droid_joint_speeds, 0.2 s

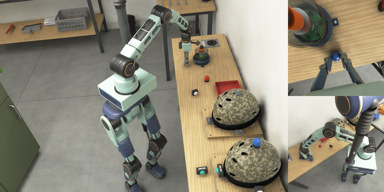R joints -92 61 7 74 -9 45 57, -37 595 30, 0 -1 -100, 71 -71 1, 30. Torso joints 438. Base. Camera 1051 -683 1290, -58 45 -68, 69 71 -12

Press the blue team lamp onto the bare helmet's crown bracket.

[0.01, -0.04, 0.00, 0.02, 0.00, 0.01, 0.00, 1.00, 0.000, 0.000, 0.000, 0.00]
